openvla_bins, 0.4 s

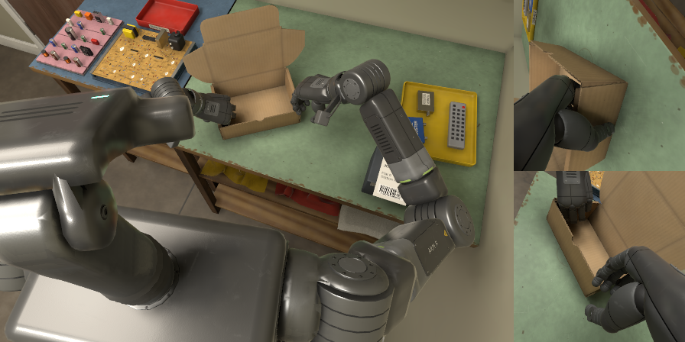R 126 -142 852, 4 41 91, -74 -60 30, 26, tips 15 26 124, 21 68 125, 4 68 125, -13 68 122, -28 70 109. L -108 -158 987, -4 -11 99, -98 -19 -6, 2, tips 22 -39 124, 22 -60 127, 5 -53 120, -12 -58 121, -18 -32 76. Base. Camera 1621, -7 -43 -90

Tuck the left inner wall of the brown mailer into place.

125 128 127 128 128 128 69 128 128 128 128 128 128 128 128 128 128 128 128 128 128 128 126 128 128 128 128 128 0 128 128 128 128 128 128 128 128 128 128 128 128 129 128 129 143 113 139
